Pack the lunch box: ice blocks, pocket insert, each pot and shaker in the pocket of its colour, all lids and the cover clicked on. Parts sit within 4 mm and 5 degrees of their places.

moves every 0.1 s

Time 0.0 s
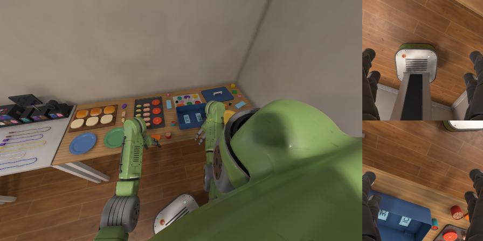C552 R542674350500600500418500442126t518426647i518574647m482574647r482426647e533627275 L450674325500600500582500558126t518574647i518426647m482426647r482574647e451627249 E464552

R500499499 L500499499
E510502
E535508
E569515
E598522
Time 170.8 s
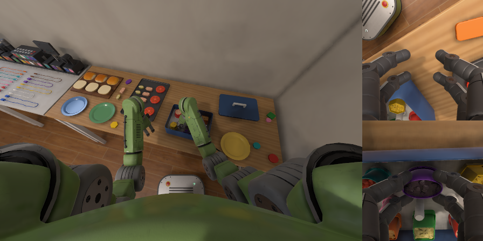C560 R509687339500600499404500529027t519479646i518521646m482522645r482478646e538640270 L446676332500600500432500573034t519525647i518475646m482475647r482525646e450636258 E500560

R500505499t500501499i500497499m500498499r500503499
Rt500499500i500501500m500501500r500499500
Rt500499500i500501500m500501500r500499500
Rt500498500i500502500m500502500r500498500
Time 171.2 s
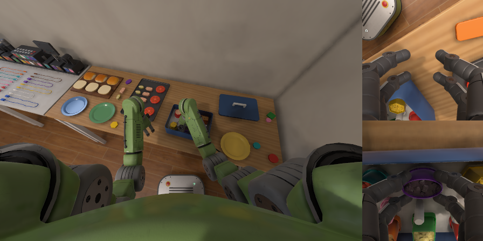C560 R509689340500600500404500529030t519477646i518523646m482523646r482476646e538641270 L446676332500600500432500573034t519525647i518475646m482475647r482525646e450636258 E500560

Rt500497500i500502500m500502500r500498500
Rt499494500i500507500m500506500r500494500
Rt499489500i500512500m500512500r500489500
Rt500492501i500511500m500511501r500491500
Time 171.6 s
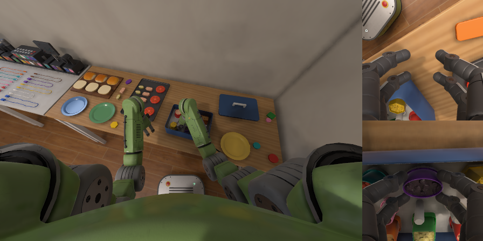C560 R509689340500600500404500529043t518470646i518530646m482529646r482470646e538641270 L446676332500600500432500573034t519525647i518475646m482475647r482525646e450636258 E500560

Ri500505501m500505501r500495501
hold
Ri500499500
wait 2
R501490499
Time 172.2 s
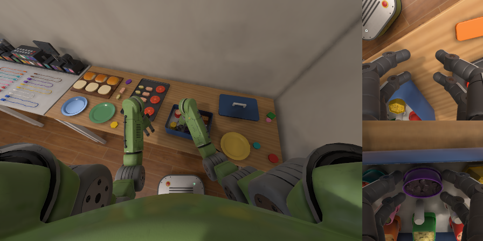C560 R509689340500600500404500529052t519466647i518534647m482535647r482465647e538641270 L446676332500600500432500573034t519525647i518475646m482475647r482525646e450636258 E500560

R504480498
R518473497500501500500
R533474495500503500500
R547483493500505500500
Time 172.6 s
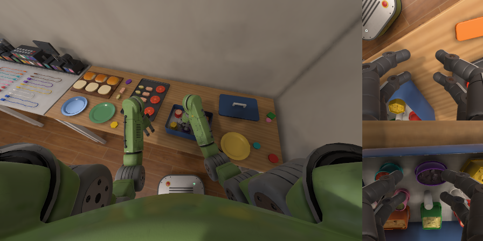C560 R515679338500600500405500531052t519466647i518534647m482534647r482465647e540639269 L446676332500600500432500573034t519525647i518475646m482475647r482525646e450636258 E500560

R554493492500506500500r500501500
R557499491499506499500
R557500491499506499500
R557501491500506499500
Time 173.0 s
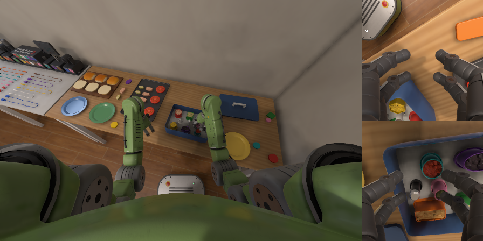C560 R537678335499600500408499539052t519466647i518534647m482534647r482466647e546640263 L446676332500600500432500573034t519525647i518475646m482475647r482525646e449636258 E500560

R557501490500506499500t500501500m500499500
R557501490500506499500
R557502489500507499500
R556505489500507499500
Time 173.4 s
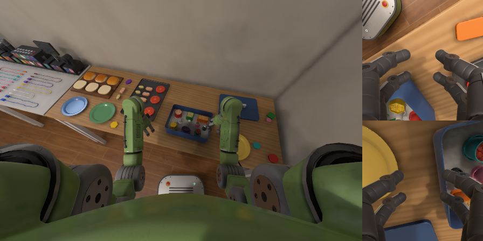C560 R560678331499600500412499547052t519466647i518534647m482534647r482466647e551640259 L446676332500600500432500573034t519525647i518475646m482475647r482525646e449636258 E500560

R556508488500506499500i500499500
R555510488499506499500
R555510487500506499500
R555510487500506499500
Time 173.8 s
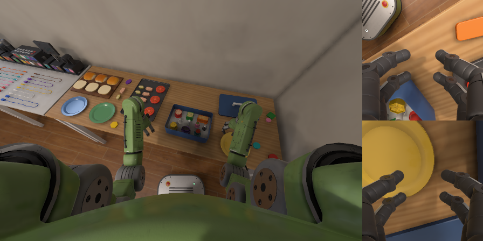C560 R583682327499600500416499554051t519467647i518534647m482534647r482466647e555641258 L446676332500600500432500573034t519525647i518475646m482475647r482525646e449636258 E500560

R555511486500506499500t500501500i500499500m500499500r500502500
R555510486500506499500r500501500
R554510486500506499500
R554510485500506499500
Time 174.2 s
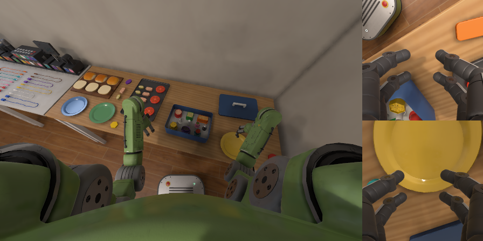C560 R605686321499600500421499561050t519467647i518533647m482533647r482467647e561641261 L446676332500600500432500573034t519525647i518475646m482475647r482525646e449636258 E500560

R554510485500506499500
R551509486500506499500
R546508487500505498500
R535506490500504498500
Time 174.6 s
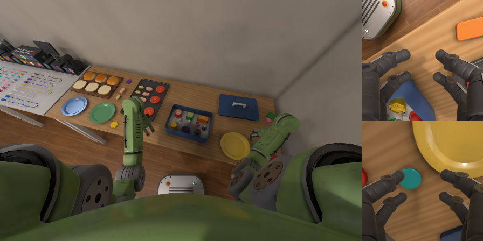C560 R626691315499600500426499567049t519467647i518533647m482533647r482467647e570639264 L446676332500600500432500573034t519525647i518475646m482475647r482525646e449636258 E500560

R522504493
R510501497500501499500
hold
R499498499
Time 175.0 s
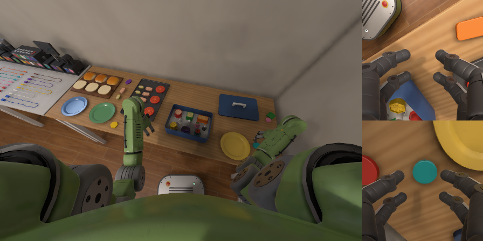C560 R632692314500600500428500569049t519467647i518533647m482533647r482467647e573638265 L446676332500600500432500573034t519525647i518475646m482475647r482525646e449636258 E500560

hold
R499500499500501500500
R498506499500504500500
R497513499500507500500
